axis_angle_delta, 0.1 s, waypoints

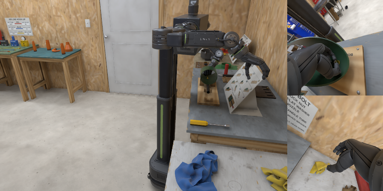R 460 -436 1252, 21 0 -98, 98 1 21, 45, tips 12 11 105, 18 67 105, 3 68 105, -11 68 102, -23 70 92. L 129 338 941, 1 0 -100, 63 78 1, 3, tips 15 -27 90, 16 -48 91, 6 -37 58, -9 -35 52, -18 -33 47. Base. Camera 409 -1439 1595, -41 80 -43, 90 44 -3

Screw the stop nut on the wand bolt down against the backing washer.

right position: 0.1 0.0 0.0; rotation: 0.73 0.66 0.15 0.1; gripper: 4.4; thumb: 0.0 -0.1 0.0; middle: 0.0 0.0 0.0; ring: 0.0 0.0 0.0; little: 0.0 0.1 0.0
left position: -0.3 0.3 0.0; rotation: 0.00 0.02 -1.00 33.0; gripper: 0.0; thumb: 0.0 -0.3 -0.1; index: 0.0 0.2 -0.1; middle: 0.0 0.0 0.0; ring: 0.0 0.0 0.0; little: 0.0 0.0 0.0
base: 0.1 0.0 0.0
